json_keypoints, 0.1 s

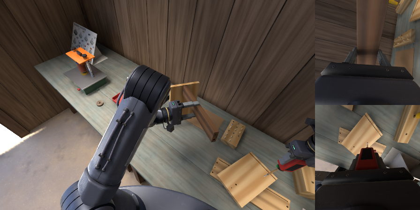R 346 -429 279, 0 0 -100, 3 -100 0, 42. L 505 -66 309, 41 -91 1, -14 -7 -99, 60. Base. Head 12 49. Camera 49 14 839, 64 14 -76, 21 -98 0
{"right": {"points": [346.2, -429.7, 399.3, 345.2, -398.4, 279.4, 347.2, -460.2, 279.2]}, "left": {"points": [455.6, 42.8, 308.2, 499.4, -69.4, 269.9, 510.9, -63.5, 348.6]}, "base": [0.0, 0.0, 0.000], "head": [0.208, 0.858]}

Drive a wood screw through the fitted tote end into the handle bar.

{"right": {"points": [327.8, -449.4, 401.2, 327.5, -423.0, 281.4, 327.9, -474.8, 281.1]}, "left": {"points": [452.1, 21.6, 294.2, 503.7, -87.2, 260.6, 497.3, -89.3, 330.1]}, "base": [0.2, 0.1, 0.000]}
